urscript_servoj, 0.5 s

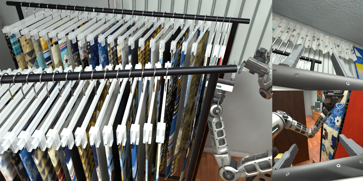R joints 27 38 18 132 -59 83 -32, 301 -151 1263, 10 98 -16, 97 -6 24, 110. L joints 46 16 -14 111 -32 25 -66, 425 96 1454, 7 -56 83, -99 -13 -1, 75. Torso joints 478. Camera 340 1058 2000, 37 -69 -62, -88 -47 0
servoj([0.4673, 0.6704, 0.3092, 2.3054, -1.0225, 1.4449, -0.5584]) # right
rq_move(0) # right
servoj([0.8027, 0.2783, -0.2427, 1.9390, -0.5671, 0.4362, -1.1474]) # left
rq_move(82) # left
set_torso([0.478])

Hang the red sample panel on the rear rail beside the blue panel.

servoj([0.7646, 0.3088, -0.2148, 1.9855, -0.5514, 0.4411, -1.1276]) # left
rq_move(75) # left
